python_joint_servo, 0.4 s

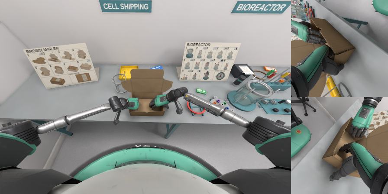R joints 33 40 -61 89 -107 51 118, 410 -101 21, 13 -7 -99, 1 100 -7, 96, tips 15 -13 123, 20 97 126, 4 107 125, -12 107 122, -28 103 103. L joints 32 43 -71 101 -153 39 139, 434 98 29, 61 23 -76, 0 96 29, 5, tips 18 -36 123, 21 -58 124, 5 -55 125, -12 -55 120, -28 -62 108. Torso joints 373. Base. Head 0 54. Camera 79 -1 640, 57 0 -82, 0 -100 0
right.servo_j([0.569, 0.694, -1.060, 1.550, -1.866, 0.886, 2.067])
right.gripper.move(0.096)
right.move_thumb(0.015, -0.013, 0.123)
right.move_index(0.020, 0.097, 0.126)
right.move_middle(0.004, 0.107, 0.125)
right.move_ring(-0.012, 0.107, 0.122)
right.move_little(-0.028, 0.103, 0.103)
left.servo_j([0.550, 0.753, -1.231, 1.764, -2.673, 0.678, 2.425])
left.gripper.move(0.005)
left.move_thumb(0.018, -0.036, 0.123)
left.move_index(0.021, -0.058, 0.124)
left.move_middle(0.005, -0.055, 0.125)
left.move_ring(-0.012, -0.055, 0.120)
left.move_little(-0.028, -0.062, 0.108)
torso.move(0.373)
base.move(0.000, 0.000, 0.000)
head.move(0.000, 0.948)

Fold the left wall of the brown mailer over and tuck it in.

right.servo_j([0.576, 0.677, -1.083, 1.529, -1.915, 0.894, 2.097])
right.move_thumb(0.015, -0.012, 0.123)
right.move_index(0.022, 0.095, 0.127)
right.move_little(-0.028, 0.104, 0.102)
left.servo_j([0.638, 0.758, -1.218, 1.774, -2.393, 0.782, 2.367])
left.gripper.move(0.013)
left.move_thumb(0.018, -0.031, 0.123)
left.move_index(0.022, -0.063, 0.124)
left.move_middle(0.004, -0.062, 0.125)
left.move_ring(-0.012, -0.062, 0.121)
left.move_little(-0.028, -0.068, 0.108)
